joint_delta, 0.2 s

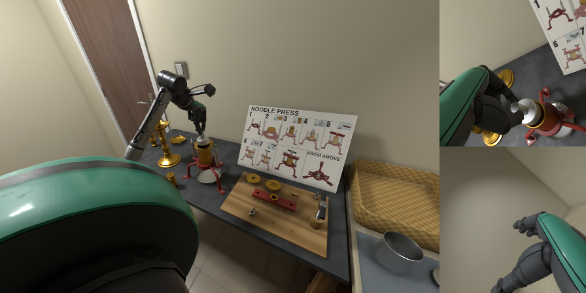R joints 6 13 62 128 87 -63 44, 385 -448 376, 71 70 11, 67 -71 21, 96, tips 15 -12 123, 21 106 124, 4 106 125, -13 107 122, -28 104 102. L joints -2 57 48 114 48 -102 24, 374 560 251, 0 0 -100, -82 -58 0, 6, tips 15 -31 124, 16 -59 126, 7 -45 63, -10 -43 56, -22 -42 51. Torso joints 265. Base. Head 52 29. Camera 103 71 520, 49 69 -54, 78 -62 -8

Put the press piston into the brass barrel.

L493487497505491509499494t502486496i502514495m500501501r500501500l501500500 B500500500
